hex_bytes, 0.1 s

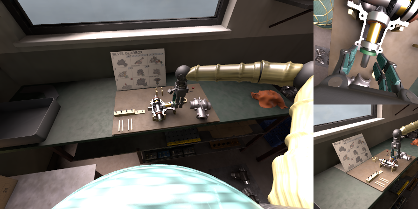R 139 639 578, -3 100 -1, -14 1 99, 55. Base. Head -2 49. Camera 734, 0 75 66, 100 0 0

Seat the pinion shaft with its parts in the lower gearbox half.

8388017FB80080080082A800800800800800
